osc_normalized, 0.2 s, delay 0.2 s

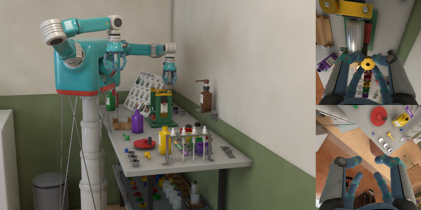R 305 -352 418, -1 0 -100, 48 -88 0, 41, tips 0 -27 124, 27 0 123, 0 27 123, -27 0 123. L 409 277 260, 0 -1 -100, 17 99 -1, 22, tips 0 18 122, 19 0 122, 0 -18 122, -17 0 122. Base. Camera 1047 -2141 646, -28 94 -21, 96 28 0

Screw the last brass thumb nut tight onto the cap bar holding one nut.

[-0.002, 0.000, 0.001, 0.000, 0.000, 0.000, 0.35, 0.000, 0.000, 0.000, 0.000, 0.000, 0.000, 0.000, 0.000, 0.000, 0.000, 0.000, 0.000, -0.133, 0.166, -0.027, 0.003, 0.003, 0.133, 0.88, 0.000, 0.030, 0.018, 0.036, 0.000, 0.030, 0.006, -0.037, 0.031, -0.049, 0.000, 0.031, 0.000, 0.000, 0.000]
